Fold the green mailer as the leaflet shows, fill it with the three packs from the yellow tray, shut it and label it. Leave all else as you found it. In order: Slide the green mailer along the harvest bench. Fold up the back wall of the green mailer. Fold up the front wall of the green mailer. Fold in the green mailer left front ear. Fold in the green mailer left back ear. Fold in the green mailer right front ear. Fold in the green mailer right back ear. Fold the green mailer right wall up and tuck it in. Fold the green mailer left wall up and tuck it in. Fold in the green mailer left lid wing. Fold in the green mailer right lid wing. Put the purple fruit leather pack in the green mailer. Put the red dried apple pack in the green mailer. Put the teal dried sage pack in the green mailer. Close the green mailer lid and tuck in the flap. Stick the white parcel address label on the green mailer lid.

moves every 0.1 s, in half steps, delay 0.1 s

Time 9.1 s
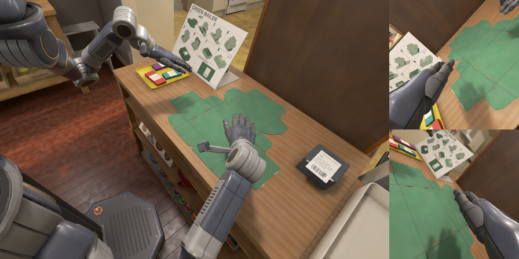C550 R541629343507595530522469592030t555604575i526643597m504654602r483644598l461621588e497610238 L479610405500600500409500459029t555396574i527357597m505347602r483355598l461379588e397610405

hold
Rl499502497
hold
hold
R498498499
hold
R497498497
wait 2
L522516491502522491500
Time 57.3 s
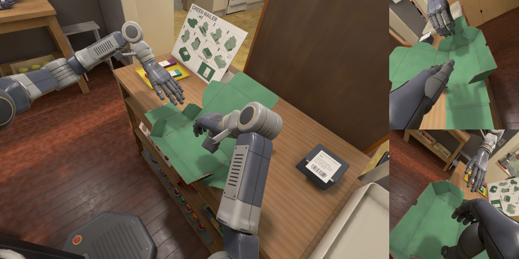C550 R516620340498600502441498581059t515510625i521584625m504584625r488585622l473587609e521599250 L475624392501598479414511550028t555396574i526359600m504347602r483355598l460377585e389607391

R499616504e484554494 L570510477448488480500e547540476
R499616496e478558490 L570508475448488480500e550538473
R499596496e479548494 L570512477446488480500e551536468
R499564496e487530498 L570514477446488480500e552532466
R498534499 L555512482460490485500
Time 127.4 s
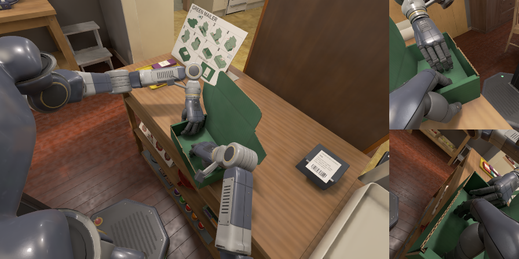C550 R515650333499600502441498581088t516495624i521598625m504598625r487599622l472599605e527614238 L498649371470594483454501589003t516461623i523443625m504443624r488442620l472443609e429618403

L491508498507498489500t502477489i497512495m500504498
L494508500505500494500t502478490
Lt503479491i498512495r500503499
Rt499502500 L496508499t503480492
Lt503481492
R500504500m499500500 L496508501500498500500
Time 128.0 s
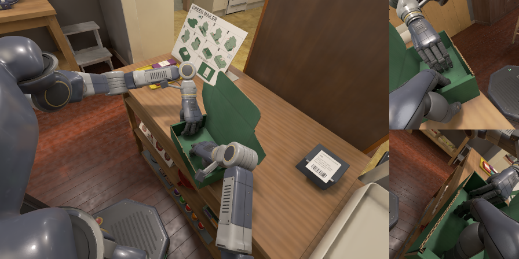C550 R516650333500600502441498581088t516495624i521598625m504598625r487599622l472599605e527614238 L498649371477597487454501589004t515461623i521442625m504442624r487441621l471442609e426619403

R500504508500498500500 L494508508500496500500i500511496m501504499
R503504518500494500500t498502500m499500500 L490508515500492500500
R505504532500490500500 L487508527502488499500t503482493
R506504542500486500500 L487508533502486499500t502482493m500505498
R507504544500484500500 L486508538501484502500
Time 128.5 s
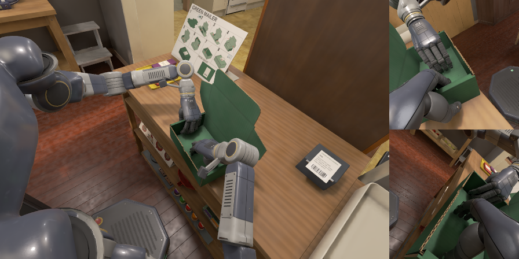C550 R517650338499600502437498578088t515495624i521598625m504598625r487599622l472599605e529613246 L496649375479597486449501586004t516461623i522442625m505441624r487441621l472442609e423620403

R509504545500486500500m500501501 L486508538501484502500e475500505
R509504545500486500500t499503501 L486508538502484499500e475498505
R507504544502486499500 L487508535502486499500
R504504536502488499500 L490508528502488499500
R504504526500492500500 L492506521502490501500
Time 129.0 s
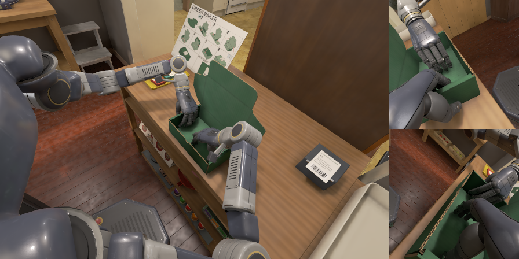C550 R519650349499600502427498568088t515495625i521598625m504598626r487599622l472599605e530609259 L494649383481597483438502578004t516461623i522442625m504441624r487441621l472442609e417620404

R502504514500496500500 L494506514
L496508507
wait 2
R498508501 Ll499501500
R498512501
R500516500t500502499m499500499
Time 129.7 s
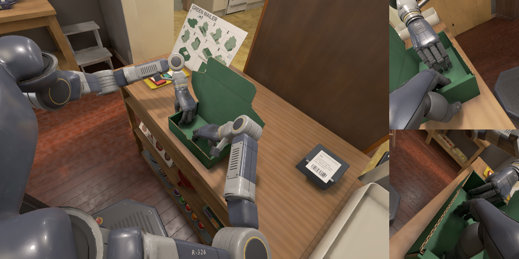C550 R519650352499600502425498566088t515495625i521598625m504598626r487599622l472599605e530609261 L493649385481597483436501576004t516461623i522442625m504441624r487441621l471442609e416620404

hold
R500518500 Lt501483493r501504499l501502500
hold
R499516498t499503501
Rm499500501
hold
R501518498 L497508503501498502500t501491497i499506498m500503499r500502499
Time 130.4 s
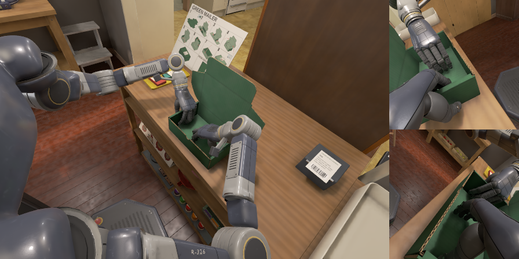C550 R519650352500600502425498566089t515494624i521598625m504598624r487599622l472599605e530609262 L493649385481597483436501576004t515461623i522442625m504441624r488442622l472442610e416620404

Rt500504501m500501501 L492506502501496504500t500501500i500501500m500501500r500501500l500501500
L492506500t500502500i500499500m500498500r500498500l500498500
Rm500501501 Lt500503500i500497500m500497500r500497500l500497500
Rm499500502 L492486502502496493500t500503500i500496500m500496500r500496500
L492450502504494480500t500509501i500492500m500492500r500494500l499490500
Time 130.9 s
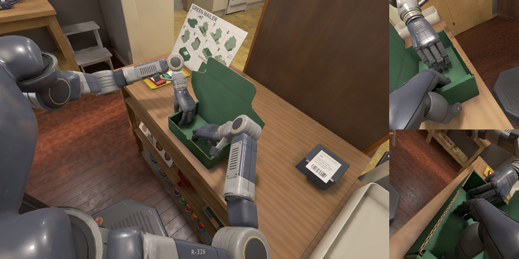C550 R519650352499600502425498566088t515495624i521598625m504598625r487599622l472599605e530609262 L492648385482597483434501575012t515464623i522438625m504437625r488438622l471439610e414621404

Rt499504501 L494422500506492471500t500513501i500488500m500488500r500488499l501487499
R499520498 L496414499505490469500t500512501i499492500m500492501r500490500l501488499e470496505
Rm499501501 L494422514502484470500r500494500l502493499e465498502
Rt499505501 L490436543493472475500r500499500l501498500e458508494
L486454567484460482500e458516485
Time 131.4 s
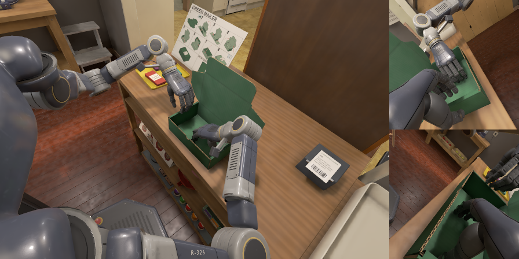C550 R519650352499600503425497566088t515494624i521598625m504598626r487599622l472599605e530609261 L491627389511598484426519564035t515478624i521428625m504427626r488427622l473424609e404621404

L485470582480454487500t500501500e459518483
R501518498m499502500 L484480586476452488500e463518482
Rt499506501 L484482588476450488500
L503484587479458492500
L537490581486470494500
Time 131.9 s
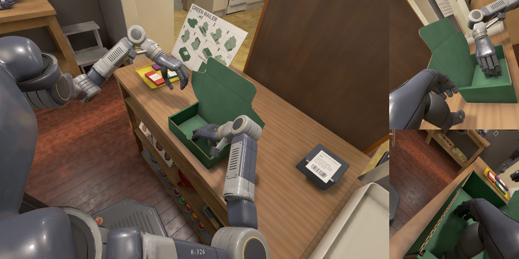C550 R519650352499600502425498566088t515495624i521598625m504598625r487599622l472599605e530609261 L489621413532591473410537521036t515478624i521428625m504427626r488427621l473425609e396625400

L561494551491482498500
L563498502
R499518498 L539500470e515500502
L503502460e491510490
L478500463498500499500e478518483
